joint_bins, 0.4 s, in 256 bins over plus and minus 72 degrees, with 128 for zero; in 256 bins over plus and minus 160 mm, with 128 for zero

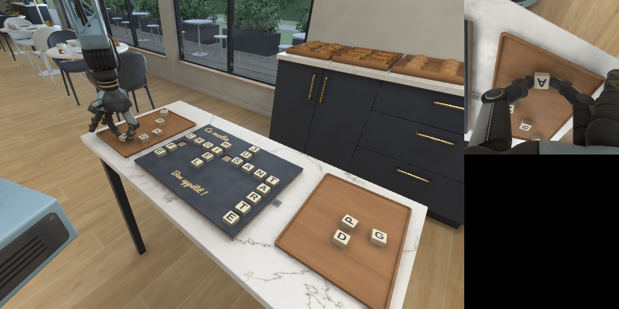R joints -10 43 16 113 -24 27 -46, 613 238 38, 0 0 -100, 0 100 0, 27, tips 0 -26 176, 30 122 160, 0 24 178, -30 123 159. Torso joints 547. Camera 58 -404 485, 76 29 -58, 36 -93 1

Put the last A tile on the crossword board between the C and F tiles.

135 122 130 130 131 132 125 20 128 128 128 128 125 130 128 128 128 128 125 130 128
